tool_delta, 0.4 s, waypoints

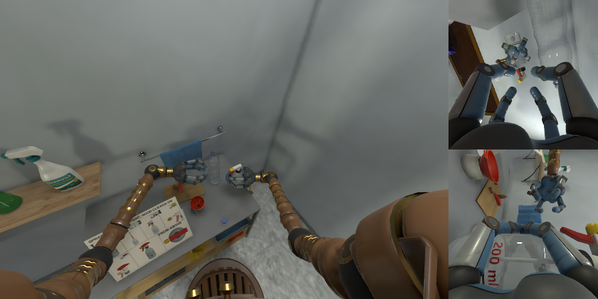R 23 845 536, -100 4 6, 2 -69 72, 4, tips 0 -18 174, 5 -4 173, -5 5 173, -19 2 171. L -124 764 515, 94 28 18, -30 47 83, 53, tips 0 36 179, 36 0 179, 0 -36 179, -36 0 179. Base. Camera 1038, 0 74 68, 100 0 0

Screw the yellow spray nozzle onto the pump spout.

R515433543502499500496t500510495i482504488m505482487r510499495 L540554466492539483499t500500500i500500500m500500500r500500500 B500500500
